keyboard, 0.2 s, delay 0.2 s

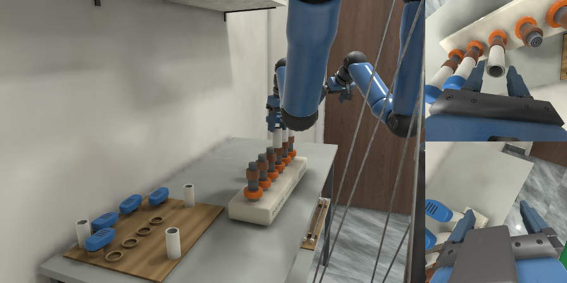R 476 229 1398, -14 71 69, 98 0 19, 94. L 230 298 1244, -10 98 18, -87 0 -49, 47. Base. Camera 542, -1 27 96, 100 5 0

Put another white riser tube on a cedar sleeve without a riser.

L> a18 r17 s9 i2 e1 j1
